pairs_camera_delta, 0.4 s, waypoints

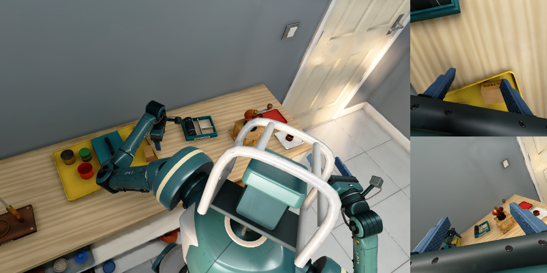R 364 72 878, -26 -74 62, 86 12 50, 110. L -198 13 1282, -4 55 84, -11 83 -55, 82. Base. Camera 1129, 12 -60 -79

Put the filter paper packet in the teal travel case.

R: position x=+0 y=+0 z=+0 | L: position x=-43 y=+27 z=-25 rotation rx=+0.1 ry=-6.6 rz=-23.3
